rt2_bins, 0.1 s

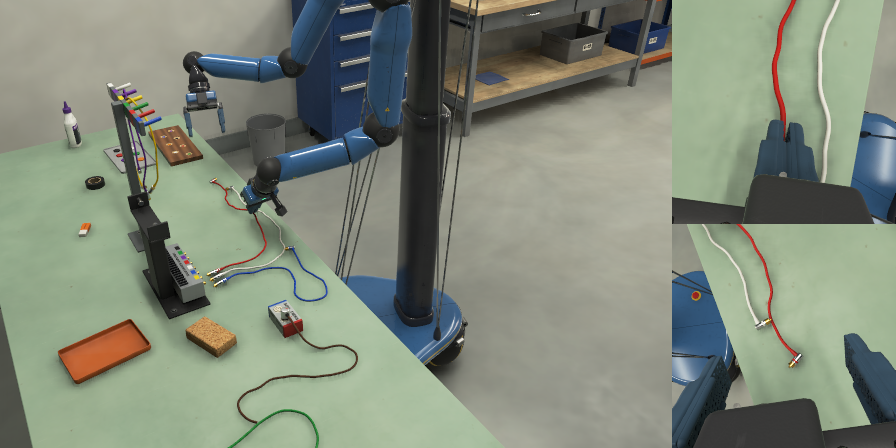R 535 -240 185, -2 57 -82, 100 4 0, 94. L 442 56 51, 22 -55 -81, -93 -37 0, 3. Base. Camera 589 1715 1056, -20 -81 -54, -97 25 -2

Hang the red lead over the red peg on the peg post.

0 128 128 128 128 128 128 0 129 128 145 126 127 131 255 128 128 128
